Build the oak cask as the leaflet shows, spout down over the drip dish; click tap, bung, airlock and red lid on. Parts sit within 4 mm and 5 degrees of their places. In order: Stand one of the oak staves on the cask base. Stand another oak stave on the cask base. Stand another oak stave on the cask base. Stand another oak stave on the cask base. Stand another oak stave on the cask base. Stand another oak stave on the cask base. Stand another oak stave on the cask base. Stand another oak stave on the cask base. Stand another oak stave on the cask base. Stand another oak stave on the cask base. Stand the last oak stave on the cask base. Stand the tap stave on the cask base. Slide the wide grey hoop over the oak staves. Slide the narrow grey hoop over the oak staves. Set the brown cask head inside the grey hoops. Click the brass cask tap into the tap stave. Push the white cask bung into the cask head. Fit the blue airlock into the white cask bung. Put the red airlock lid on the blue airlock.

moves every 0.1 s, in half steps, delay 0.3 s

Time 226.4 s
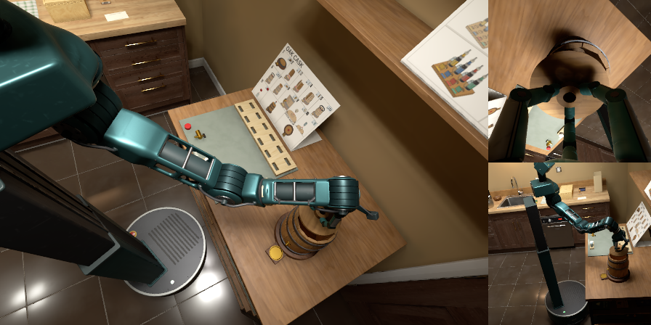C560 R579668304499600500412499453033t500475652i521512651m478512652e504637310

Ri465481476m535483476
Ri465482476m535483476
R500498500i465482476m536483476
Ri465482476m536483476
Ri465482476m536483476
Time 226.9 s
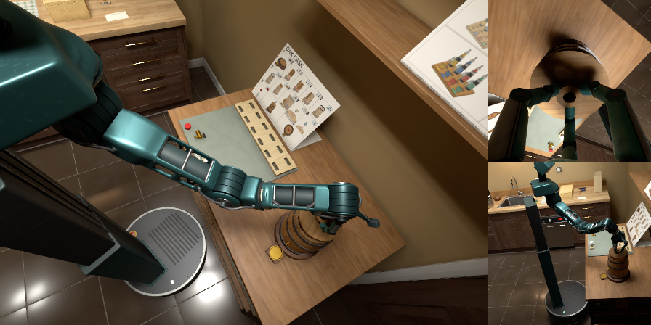C560 R579669302500600500411500454033t500475652i521512651m478512652e504637309

Ri465482476m536483476
Ri465482476m536483476
R498504500i465482476m536483476
R498510500i465482476m536483476
R500514500i465482476m536483476
R500512500i465482476m536483476
R498512500i465482476m536483476
R498510500i465482476m536483476
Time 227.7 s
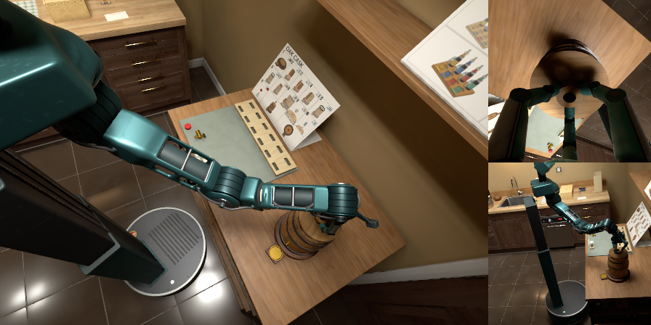C560 R579670302500600500411500454033t500475652i521512651m478512652e504638309

R500510500i465482476m536483476
R500510500i465482476m536484476
R500508500i465482476m536484476
R498506500i465482476m536484476
Ri465482476m536484476
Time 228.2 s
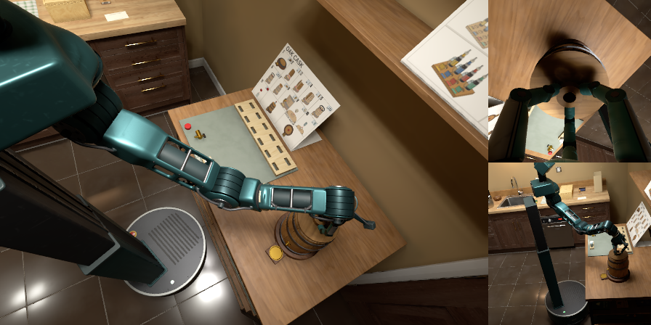C560 R579673302500600500411500454033t500475652i521512651m478512652e503639309

Ri465482476m536484476
R500500500i465482477m536484477
Ri465482477m536484477
Ri465482476m536484476
Rt500522490i472486484m528487484
Rt500508497i490495496m511495496
Rt500499500i500500501m500500501
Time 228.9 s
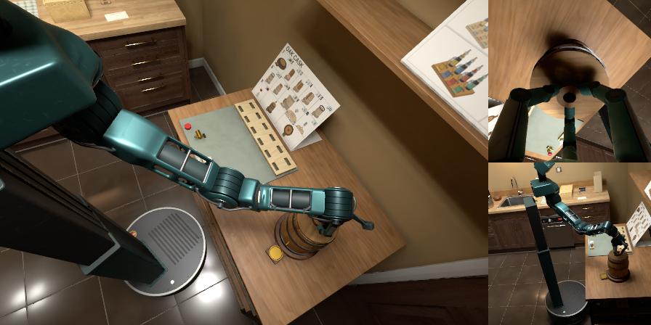C560 R579675302500600500411500454034t500475652i522513652m478513652e503639309

Rt500499500i501501500m499500500
R500502500t500499500i501501500m499501500
Rt500499499i501501499m498501499
Rt500495500i504502500m495503500
Rt500494500i505503500m494503500
Rt500496501i506504501m494504501
Ri506503501m495503501
Rm496502501
Rm497502501
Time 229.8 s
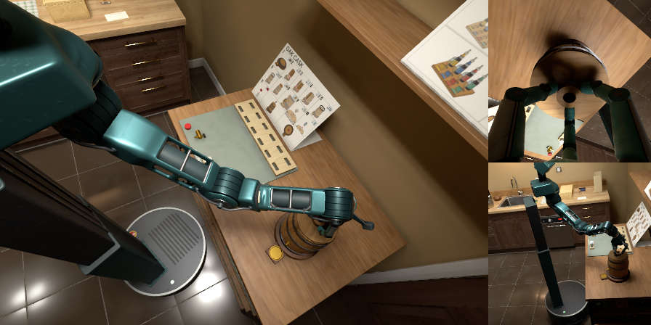C560 R579675302500600500411500454046t500468652i527515652m473516652e503639309

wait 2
R500484500t500501500i499500500m500500501
R498466502t500511497i488493496m512493496
R490454515500490496500t500521492i475485489m526485488
R478460535501478490500t500526488i469482483m532482482
R462478556500462482500t500495502i503502503m496502503
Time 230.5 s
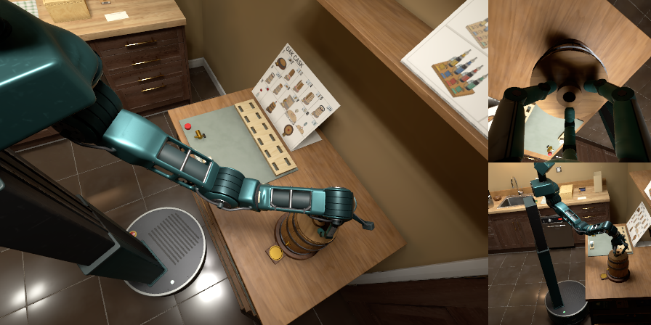C560 R579674302500600500411500454052t500467653i530518652m470518653e503639309

R448496574499450476500t500483507i517510509m482510509
R437512585499444472500
R433520588499442468500
R427526590498442464500m496502501
R425528591500444464500
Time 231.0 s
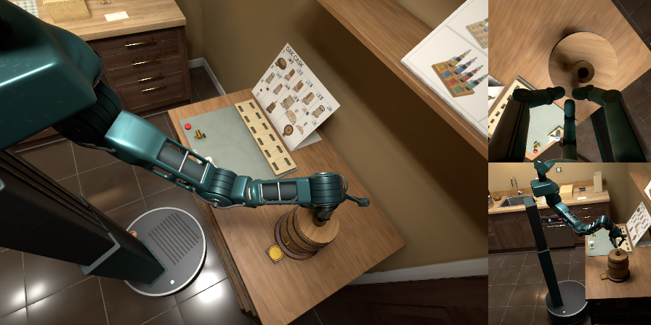C560 R572666313512599501426510434024t500478650i516509649m484509649e498647313

R422530593500446462500
R420528593500450462500
R416528594500452462500
R415526592502454462500
R415524590502458464500
